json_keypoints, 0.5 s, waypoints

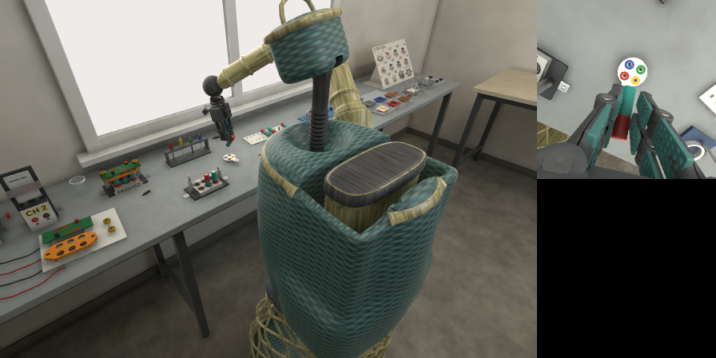R 705 -99 991, -11 -10 -99, 36 -93 5, 20. Base. Camera -427 508 1637, 66 -48 -58, -61 -79 -3
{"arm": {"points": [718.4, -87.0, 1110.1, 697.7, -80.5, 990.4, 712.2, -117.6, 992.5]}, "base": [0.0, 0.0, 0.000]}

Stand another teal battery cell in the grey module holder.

{"arm": {"points": [709.8, 95.9, 1072.5, 643.0, 60.8, 978.6, 654.5, 44.4, 978.7]}}
